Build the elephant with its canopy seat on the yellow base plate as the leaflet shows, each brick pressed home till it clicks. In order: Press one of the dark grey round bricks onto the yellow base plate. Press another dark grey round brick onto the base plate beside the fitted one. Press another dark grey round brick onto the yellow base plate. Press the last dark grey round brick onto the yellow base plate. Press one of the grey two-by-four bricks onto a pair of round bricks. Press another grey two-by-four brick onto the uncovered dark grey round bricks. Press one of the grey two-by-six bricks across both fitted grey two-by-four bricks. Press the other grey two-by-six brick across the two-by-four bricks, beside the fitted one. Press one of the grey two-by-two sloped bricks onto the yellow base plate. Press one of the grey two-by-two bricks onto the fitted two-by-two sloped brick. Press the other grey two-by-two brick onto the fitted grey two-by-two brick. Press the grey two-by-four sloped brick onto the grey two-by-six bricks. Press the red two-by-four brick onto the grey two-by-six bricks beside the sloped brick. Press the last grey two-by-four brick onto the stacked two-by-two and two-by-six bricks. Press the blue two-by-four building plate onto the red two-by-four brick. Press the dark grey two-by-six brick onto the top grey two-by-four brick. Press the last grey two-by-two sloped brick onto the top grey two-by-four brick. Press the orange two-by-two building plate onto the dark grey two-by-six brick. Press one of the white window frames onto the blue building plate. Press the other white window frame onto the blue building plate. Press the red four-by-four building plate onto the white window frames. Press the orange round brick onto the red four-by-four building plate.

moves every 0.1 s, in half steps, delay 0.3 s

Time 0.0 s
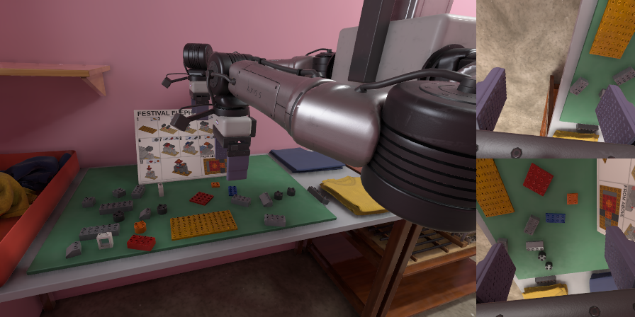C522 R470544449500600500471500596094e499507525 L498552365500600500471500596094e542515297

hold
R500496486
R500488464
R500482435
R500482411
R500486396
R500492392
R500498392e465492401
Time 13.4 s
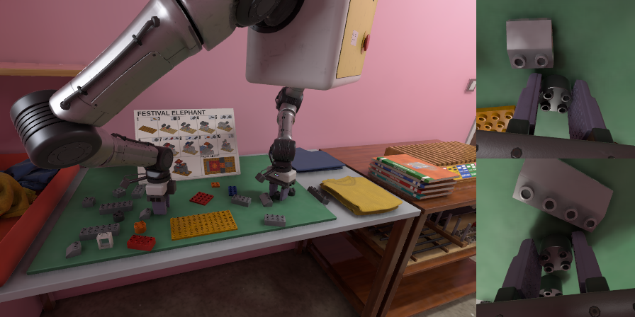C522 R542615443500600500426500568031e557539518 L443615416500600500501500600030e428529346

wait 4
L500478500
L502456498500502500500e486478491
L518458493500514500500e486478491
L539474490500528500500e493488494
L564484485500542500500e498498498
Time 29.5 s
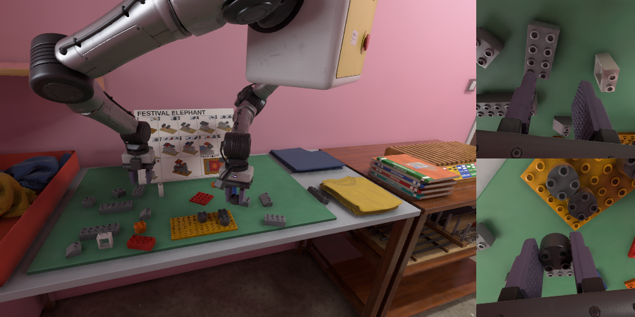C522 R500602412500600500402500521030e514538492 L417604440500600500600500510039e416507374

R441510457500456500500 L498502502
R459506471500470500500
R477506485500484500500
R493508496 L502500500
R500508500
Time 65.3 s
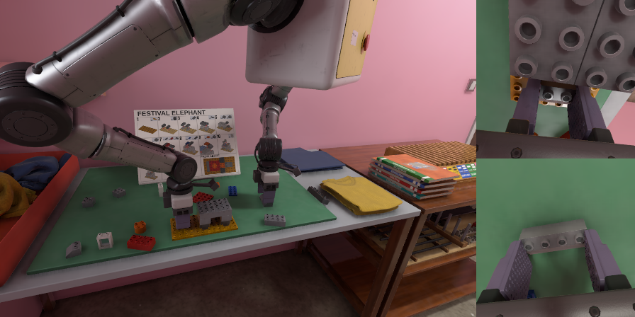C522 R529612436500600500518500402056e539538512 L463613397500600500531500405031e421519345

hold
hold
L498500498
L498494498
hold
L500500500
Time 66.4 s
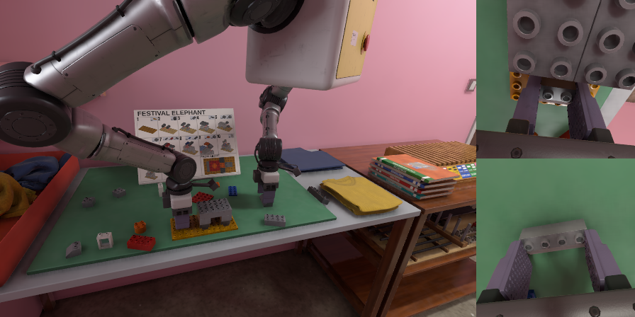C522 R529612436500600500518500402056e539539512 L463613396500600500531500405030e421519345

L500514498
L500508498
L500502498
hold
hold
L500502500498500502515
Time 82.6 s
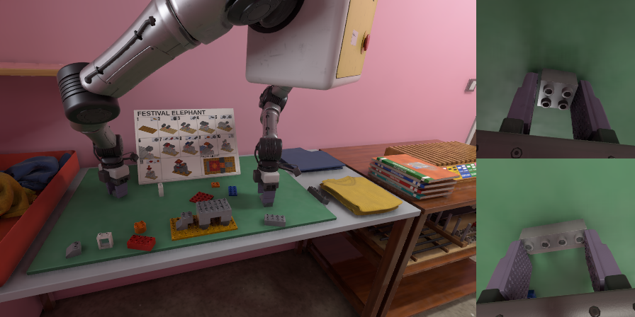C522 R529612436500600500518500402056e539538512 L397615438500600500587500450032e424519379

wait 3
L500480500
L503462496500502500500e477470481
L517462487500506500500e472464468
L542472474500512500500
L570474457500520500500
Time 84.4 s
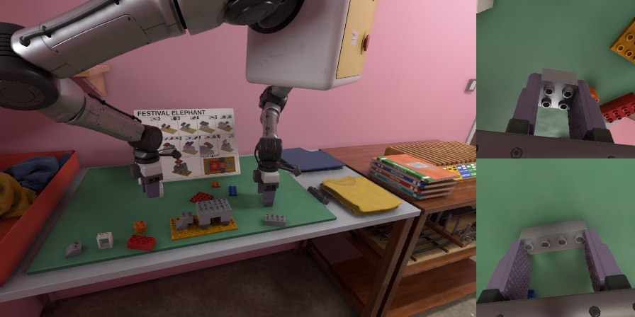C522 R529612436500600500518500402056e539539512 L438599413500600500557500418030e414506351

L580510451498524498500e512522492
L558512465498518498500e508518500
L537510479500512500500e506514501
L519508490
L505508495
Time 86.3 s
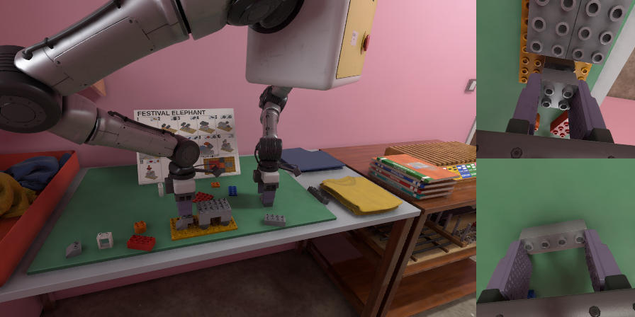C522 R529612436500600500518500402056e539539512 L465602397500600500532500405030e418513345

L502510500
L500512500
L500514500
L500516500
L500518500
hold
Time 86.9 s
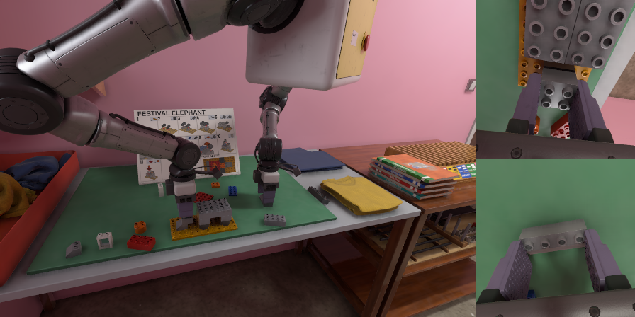C522 R529612436500600500518500402056e539539512 L466603397500600500531500405030e418514346

L500508500
L500502500
hold
L500500500
hold
hold
L500500500500500500515
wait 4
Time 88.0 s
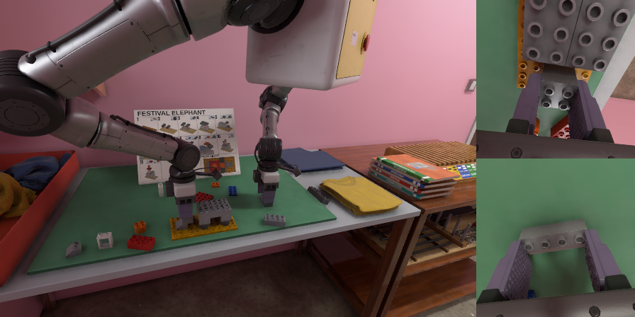C522 R529612436500600500518500402056e539539512 L465604397500600500531500405030e418515346

hold
R500492500 L500488498
R500472500 L500464498
R496464497500508500500 L495456497500494500500
R491474492500520500500 L484470490500482500500
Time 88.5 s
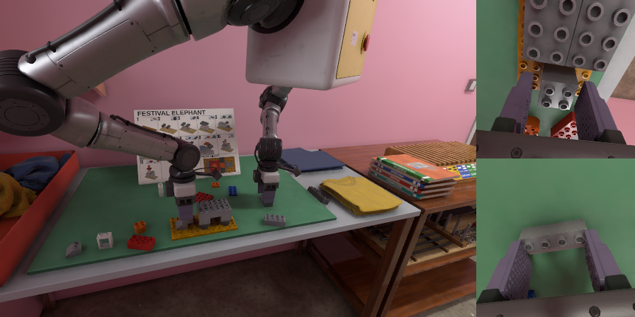C522 R529612436500600500518500402056e539539512 L465604397500600500531500405045e418515346

R487484485500536500500 L476486479500468500526
R480484479500552500500 L466494468500454500500
R474482478500562500500 L458500465500448500500
R472482478500566500500 L456510464500446500500e509486445
R474482478500566500500 L456518464500446500500
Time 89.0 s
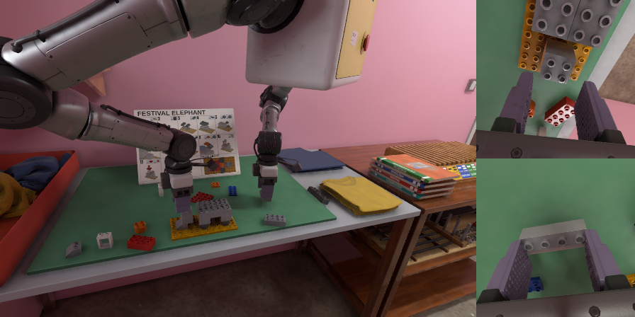C522 R527606435500600500504500400056e540539513 L463597395500600500542500409045e417510340

R476482479500564500500 L456522464500444500500
R474482476500564502500 L456522464500444500500
R474482478502564502500 L456522464500446500500
R474482478502564500500 L458522467500448500500
R474482478500564500500 L464522468500452500500
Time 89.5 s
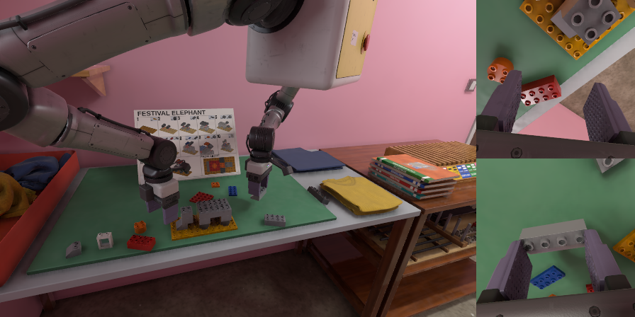C522 R520601429500600500448500415056e545546506 L451599386500600500580500440070e420508325

R474482478500566500500 L470518475500462500500
R474482478500566500500 L479514483500474500500
R474482478500564500500 L488508491500484502500
R474482478500564500500
R474484478500564500500 L500502500
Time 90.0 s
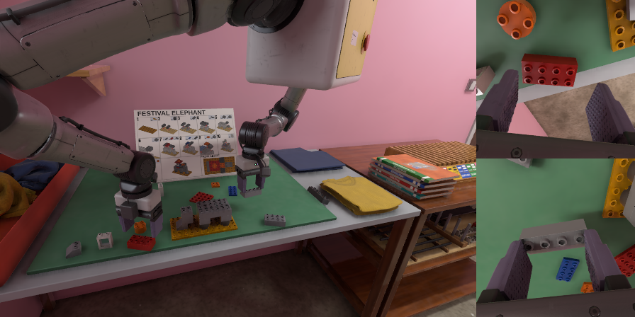C522 R513596423500600500409500459056e550553496 L442605377501600500598499481071e424507316

R474486476500564500500 L500500500
R474492478502564500500
R474498478502564500500
R474500478500564502500
R474500476500566502500
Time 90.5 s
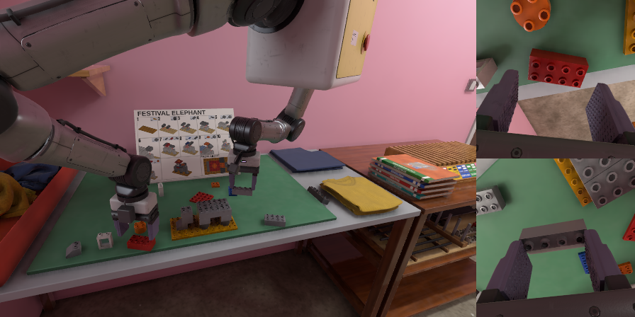C522 R507592418500600500401501511056e553559483 L440606376500600500599500488071e425507315

R474502478500566500500
R474502478500564500500
R476502479500560500500
R477502481500556500500
R481502484502546500500
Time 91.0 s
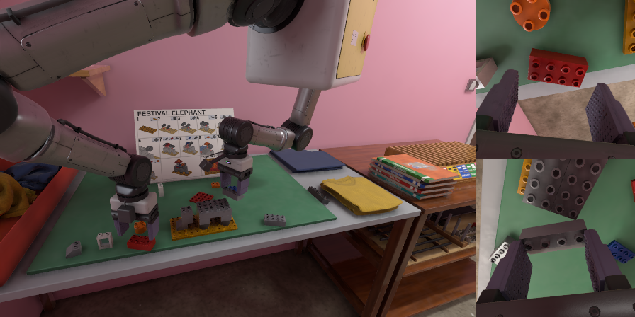C522 R500592411500600500429500570056e556563467 L440606376500600500599500488071e425507315

R488502489502532500500
R493502494500518502500
R496504497
R498506500
R500508500500500500500
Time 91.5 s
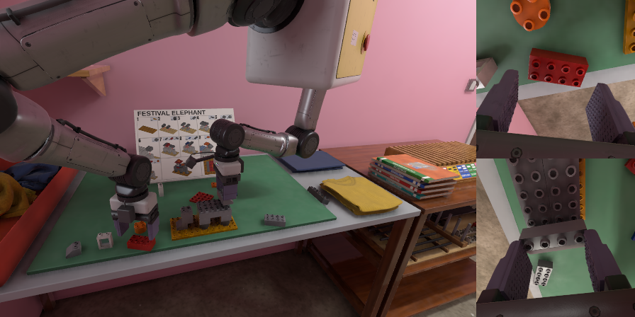C522 R494592407501600500467500594056e558564454 L440606376500600500599500488071e425507315

hold
hold
hold
hold
R500502498500500500509 L500510500
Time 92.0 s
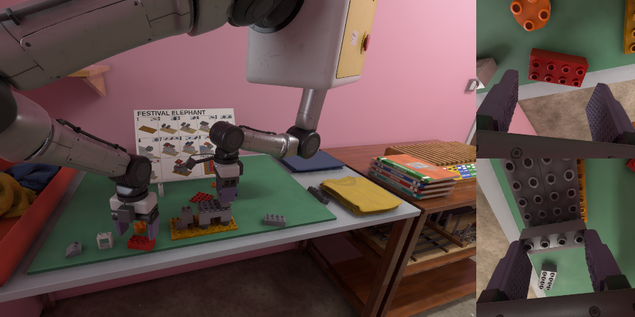C522 R494594407500600500470500595056e559564453 L440606376500600500599500488071e425507315

R498502498 L500520500500502500500
R498504498 L500526500
R500506500 L500522500
R500508500 L500516498e498504510
R500510500 L502510500500500500460
R500516500498500508500 L500506502500500500460
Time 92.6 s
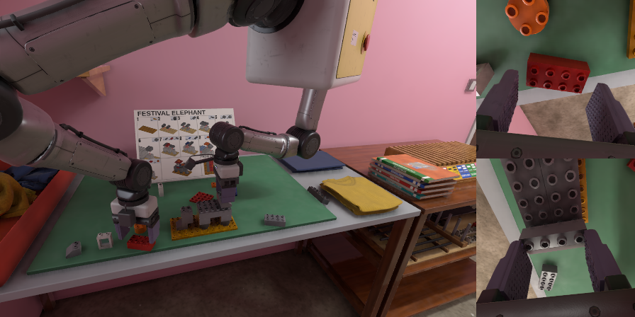C522 R494594406500600500470500595057e559564453 L440610376500600500599500487071e425509317

R500522500495500513500 L500502500500500500460
R502528500496500509500 L500502498
R504534501
R504536501 L498502498500500500460
L500500498500500500460
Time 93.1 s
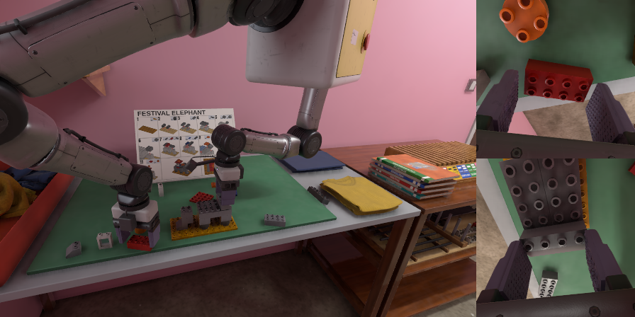C522 R493596406494600498470500595057e561564455 L440612376500600500599500487071e425510318

R500520500504500491500 L500500498500500500490
R502504500505500485500 L500500498500500500490
R500502500 L500500498500500500490
R500502500501500494500
hold
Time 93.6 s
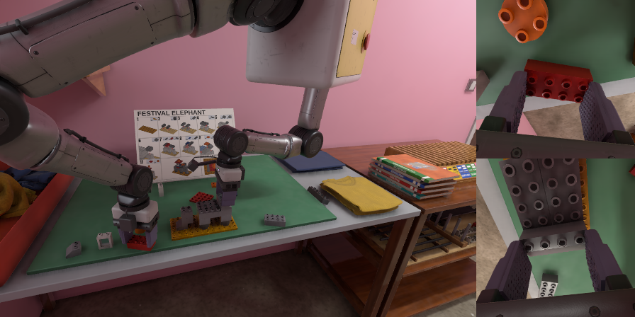C522 R494597406495600498470500595057e561564455 L440612376500600500599500487057e425510318

hold
hold
hold
R502502500500500500510
R502502500500500500507
hold
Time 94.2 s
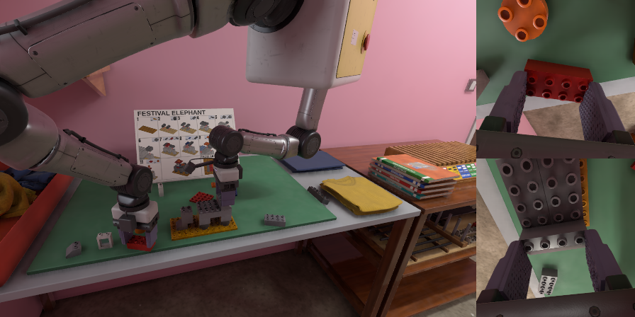C522 R494596406500600500470500595057e559564453 L440612376500600500599500487057e425510318

hold
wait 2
R500492502 L500490500
R500470502 L500472500
R511462506502494500500 L507460506500506500500
R532474515504484501500 L521460515500516500500
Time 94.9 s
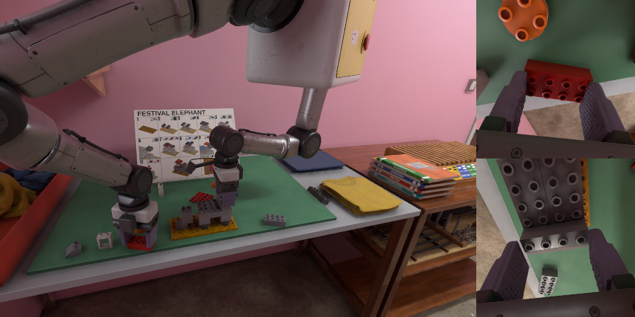C522 R494596406500600500470500595064e559564453 L440612376500600500599500487057e425510318

R561492531507470504475 L543458527500530500500
R584500546511458506500 L564450538500544498500
R597502553513452507500 L571444543500552498500
R602506552513450507500 L572444546500554500500e479504551
R600510551511450508500 L574454546500554500500
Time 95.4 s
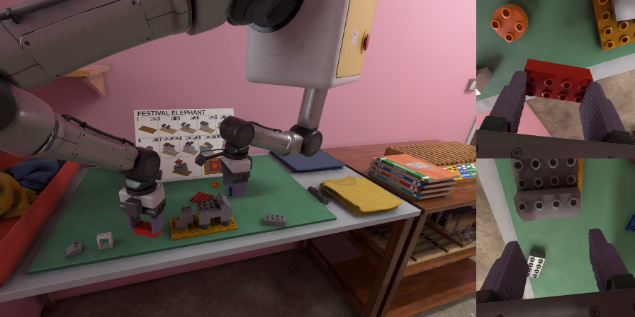C522 R503590411498600504456496589064e562564458 L446602380500600500596500472057e424507317

R600512551510450510500 L576470546498554500500
R600512551510450510500 L576482546498554500500
R600514549508450512500 L576486546500556500500
R598516549506450511500e562436596 L572488546500554500500
R596518548506452511500e559430590 L567490542500548500500
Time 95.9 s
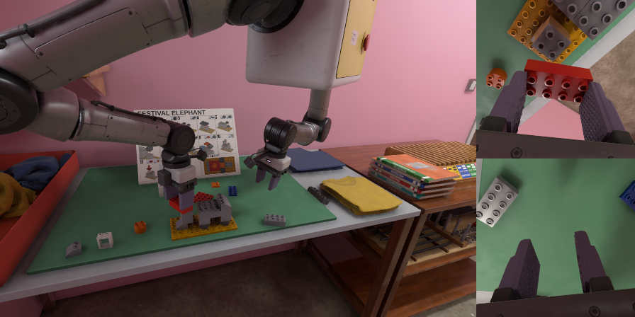C522 R526592423487599510424483563039e579559484 L464590390500600500574500433057e419510331

R596520548503452513500e559422582 L554494534500540500500
R599522547503450515500 L538498522500528500500
R599524547501450515500 L522502511500516498500
R595526544501452515500 L507506504
R592528541500454512500 L500508500
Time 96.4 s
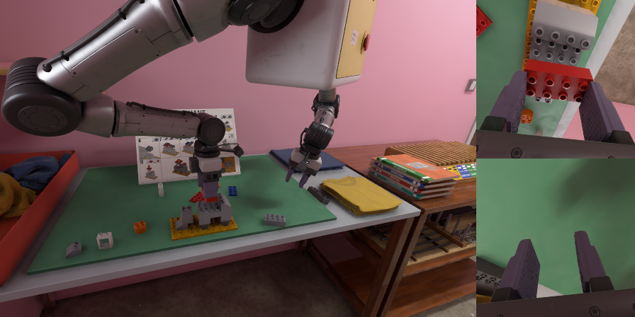C522 R555597437470595506407469518039e596542508 L483587402500600500534500406057e419517354

R586528538498458512500 L500508500
R569526531498466508500
R545524520499478506500e506478511
R521516508497488504500
R505508503
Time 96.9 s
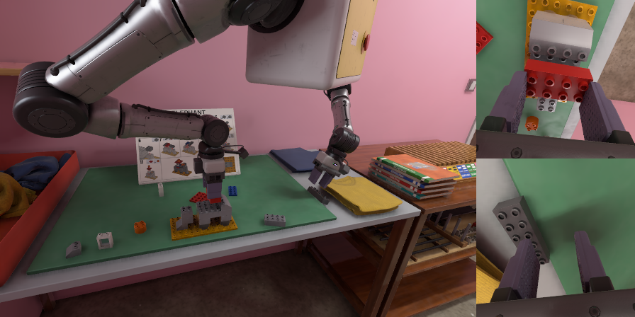C522 R579604449459591491412458480039e609521521 L484589403500600500530500405057e420519358

hold
hold
hold
hold
R500512500 L498508502500500502508
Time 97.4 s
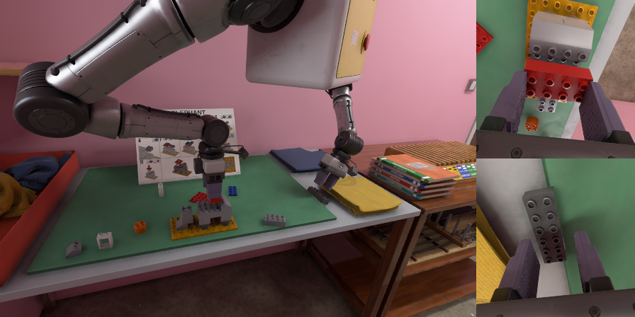C522 R583607450458590486414456473039e610517523 L484589403500600500530500405057e420519358

R498524500500500498500 L496518501500498502500
R496528499 L498528500
R496526499500500498500 L502530500
R494526499 L504524501
R492524498 L502516500e503504507
R491520496 L500520500
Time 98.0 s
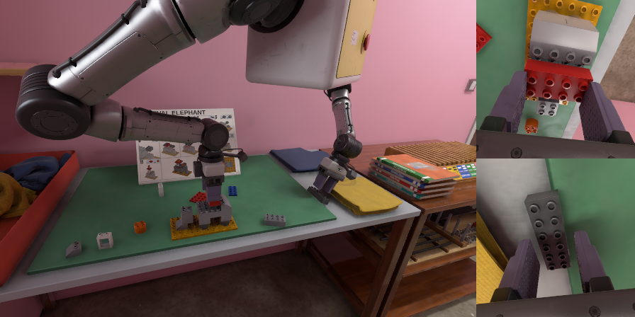C522 R583610450459590486414457473039e609520522 L484592403500600500531500405057e421520358

R493514496500500500461 L498528500
L498530500500500500500
R502502502
L498516500
L498506500
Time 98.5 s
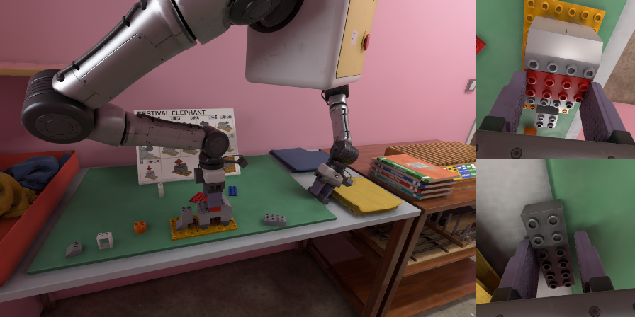C522 R581616449459590486414457473039e607524520 L484596403500600500531500405057e422522358

L498502500
hold
hold
L498502500500500500510
L498502500500500500507
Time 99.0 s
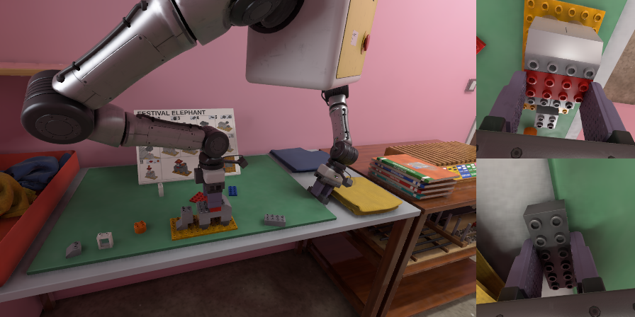C522 R581617450459590487414457473031e607524520 L484597403500600500531500405057e422522358

hold
hold
L502498500
L502480500
L504462501500498500500
L516470501500488500500
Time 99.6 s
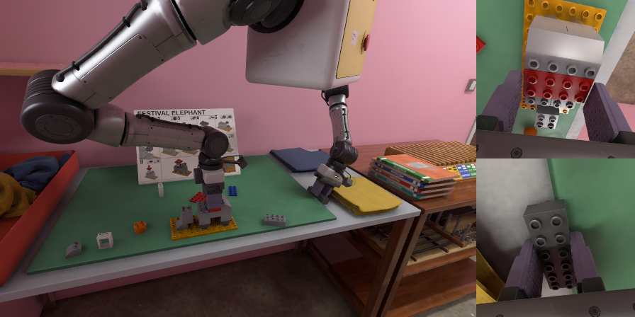C522 R581616450459590487414457473031e607524520 L484597403500600500531500405064e422522358

L536490501500474500507
L561502502500460500500
L577502504500450500500
L583502505500444500500
L583504505500444500500e569572512
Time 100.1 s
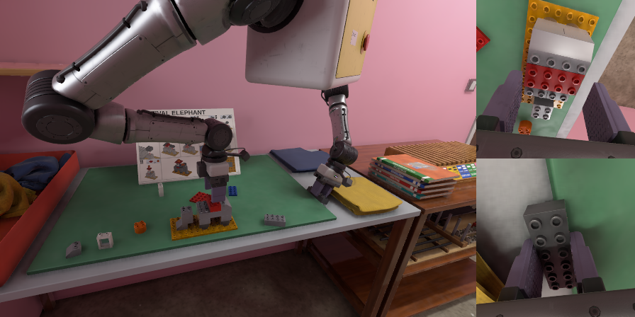C522 R581616450459590487414457473031e607524520 L488591403500600500540500408064e423524358

L583510505500444500500e574570509
L583518505500444500500e581568502
L583534503500442500500e589564492
L581546502500444500500
L575550503500448500500
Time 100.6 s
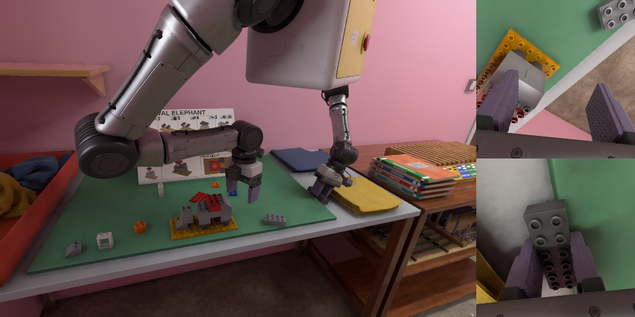C522 R581616450459590487414457473031e607524520 L509593405500600500578500438071e440542361

L567546504500454500500
L551534502500466500500
L533520501502480500500
L514508501502490500500
hold
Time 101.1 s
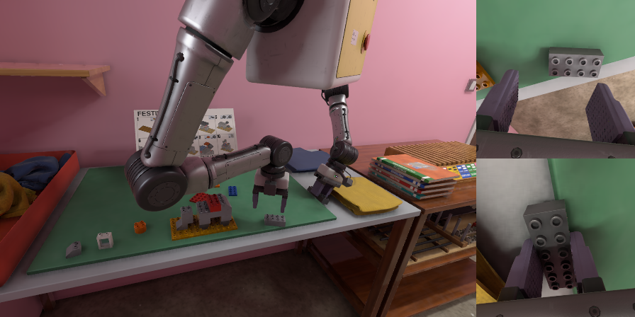C522 R581616450459590487414457473031e607524520 L529603406500600499598500482071e463557358

hold
L498510502
L499522504
L500526502
L500522500
